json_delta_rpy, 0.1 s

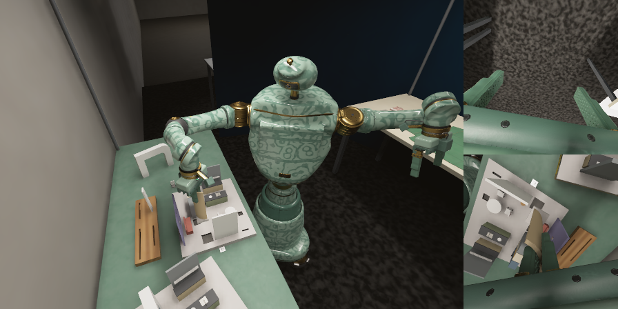R 521 -314 294, 0 -1 -100, 96 -26 0, 6. L 314 453 367, 20 16 -97, -60 80 0, 110. Base. Camera 1015 -50 908, -76 -19 -62, -21 98 -5

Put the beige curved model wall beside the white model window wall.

{"right": {"position": {"x": 0.0, "y": 0.3, "z": -26.6}, "grip": 0.00}}
